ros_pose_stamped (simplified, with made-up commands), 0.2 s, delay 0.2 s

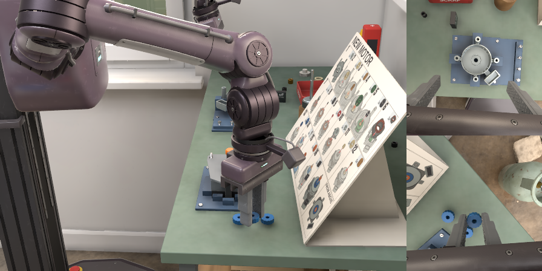R 444 -425 49, 0 0 -100, -70 -71 0, 24. L 429 166 146, 29 -5 -95, -16 -99 0, 110. Base. Camera 363 -1192 571, 0 90 -43, 100 -2 -4
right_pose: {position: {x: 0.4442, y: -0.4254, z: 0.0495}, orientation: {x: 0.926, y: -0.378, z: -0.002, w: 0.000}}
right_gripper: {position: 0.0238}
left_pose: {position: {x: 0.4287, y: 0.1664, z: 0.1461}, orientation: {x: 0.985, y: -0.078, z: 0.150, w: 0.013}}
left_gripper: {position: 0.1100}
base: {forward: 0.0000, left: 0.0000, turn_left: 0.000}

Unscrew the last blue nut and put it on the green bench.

right_pose: {position: {x: 0.4440, y: -0.4255, z: 0.0157}, orientation: {x: 0.899, y: -0.439, z: 0.001, w: 0.000}}
right_gripper: {position: 0.0004}
left_pose: {position: {x: 0.4289, y: 0.1664, z: 0.1461}, orientation: {x: 0.985, y: -0.078, z: 0.150, w: 0.014}}
base: {forward: -0.0001, left: 0.0001, turn_left: 0.000}
